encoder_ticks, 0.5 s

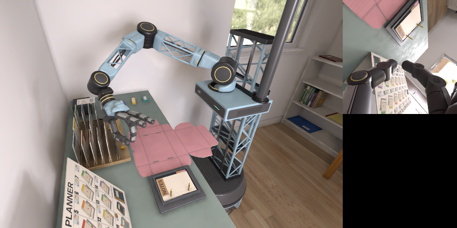R joints 40 70 74 99 -20 56 -111, 670 250 194, -29 70 -65, -64 37 67, 7, tips 0 -16 176, 30 124 157, 0 14 178, -30 125 157. Torso joints 504. Base. Camera 728 865 717, -31 -78 -55, -94 35 3
2504,2850,2895,3169,1818,2682,790,7,0,-16,176,30,124,157,0,14,178,-30,125,157,504,0,0,2048

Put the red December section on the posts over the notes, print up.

2462,2789,2878,3067,1714,2844,666,6,0,-15,176,30,124,158,0,14,178,-30,125,158,504,0,0,2048
